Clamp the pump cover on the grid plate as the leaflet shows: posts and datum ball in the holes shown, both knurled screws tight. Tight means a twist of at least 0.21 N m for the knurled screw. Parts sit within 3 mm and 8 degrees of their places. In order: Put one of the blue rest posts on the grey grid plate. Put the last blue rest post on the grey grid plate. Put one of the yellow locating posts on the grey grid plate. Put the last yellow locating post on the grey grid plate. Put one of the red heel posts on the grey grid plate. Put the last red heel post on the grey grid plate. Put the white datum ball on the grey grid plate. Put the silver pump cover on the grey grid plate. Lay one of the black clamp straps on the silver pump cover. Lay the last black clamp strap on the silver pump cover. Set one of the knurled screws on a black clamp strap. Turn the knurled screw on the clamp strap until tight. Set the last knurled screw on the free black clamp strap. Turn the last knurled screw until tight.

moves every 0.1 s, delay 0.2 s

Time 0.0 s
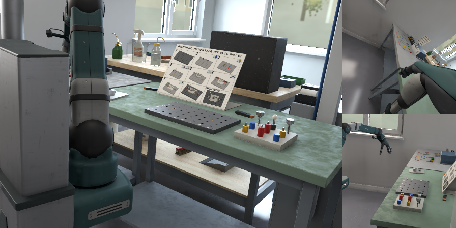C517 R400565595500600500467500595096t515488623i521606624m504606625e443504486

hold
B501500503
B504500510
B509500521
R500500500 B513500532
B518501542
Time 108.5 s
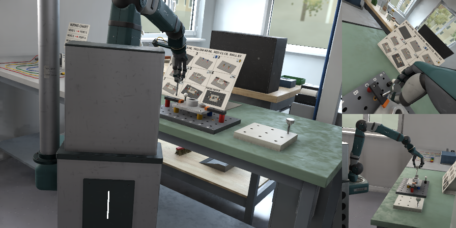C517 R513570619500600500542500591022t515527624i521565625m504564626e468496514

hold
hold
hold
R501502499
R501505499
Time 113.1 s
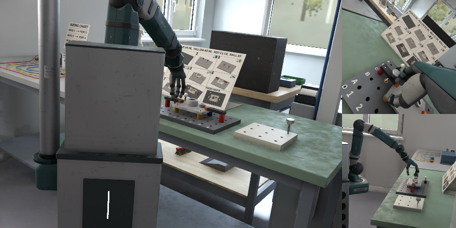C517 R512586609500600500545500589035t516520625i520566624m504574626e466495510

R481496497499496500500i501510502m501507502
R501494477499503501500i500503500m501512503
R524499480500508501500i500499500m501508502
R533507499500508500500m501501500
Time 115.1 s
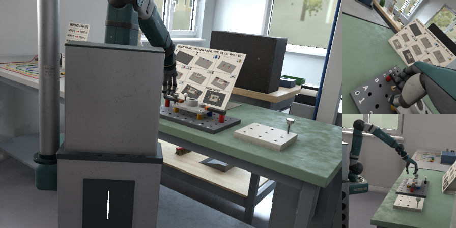C517 R504585611500600500538499592037t516520625i521574626m504569624e465495508

R516510515499502500500
R489504516500495500500
R470501516500491499500m499498500
R467500516500491499500i502511501
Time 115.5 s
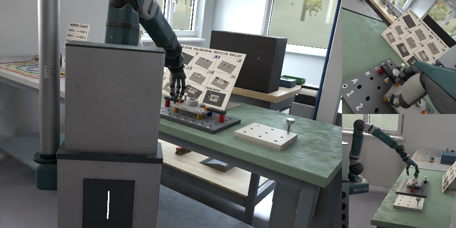C517 R512586609499600500545500589035t516520625i520566624m505575625e467495510

R481496498500496500500i501511501m502507502
R502494477499503500500i500503500m501511504
R524499480500508501500i500499500m501508502
R533507499500508501500m500502500
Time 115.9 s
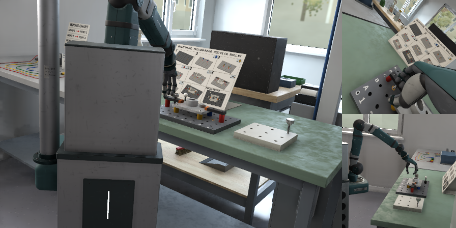C517 R504585609501600500539499592039t516520625i522576626m504571625e464495506

R516510514499502500500m500499499
R489504516499495500500
R470501516500491499500
R467500516500491499500i501510502m500499500
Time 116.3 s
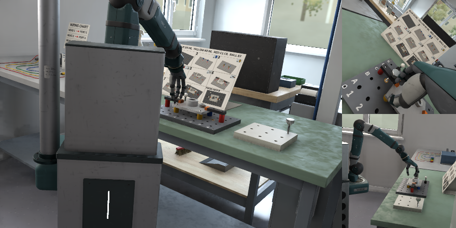C517 R513586608500600500546500589037t516520625i520568624m504575626e467495510

R482496497500496500500i501510502m501507503
R502494477499503501500i500503500m501511504
R524499480500508501500i500499500m501508502
R533507500500508500500m501501500
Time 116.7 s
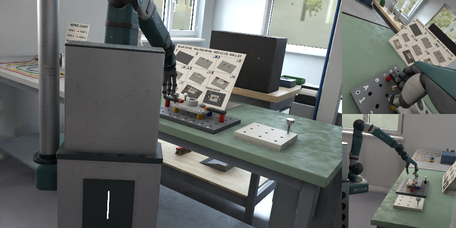C517 R504585609501600500539499592039t516520625i521575626m504572625e464495506

R516510515499502500500
R489504516499495500500
R470501516500491499500m500498500
R467500516500491499500i502511502
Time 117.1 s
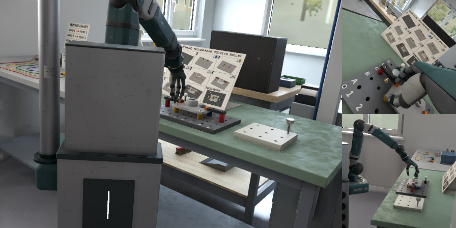C517 R512586609499600500545500589035t516520625i520566624m505575626e467495510

R481496498500496500500i501511501m502507502
R501494477499503500500i500503500m501512503
R524499480499508501500i500499500m500508502
R533507499499508501500m500502500
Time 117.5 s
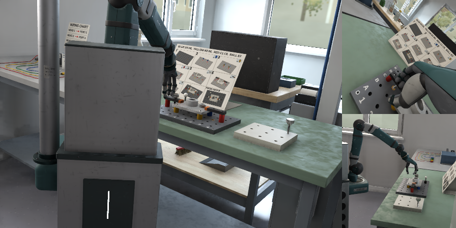C517 R504585611501600500538499592037t516520625i521575626m504569624e466495508

R516510515499502500500i500498500m500499500
R490504516500495499500m500498499
R470501516500491499500
R467500516500491500500i502511501m500499500
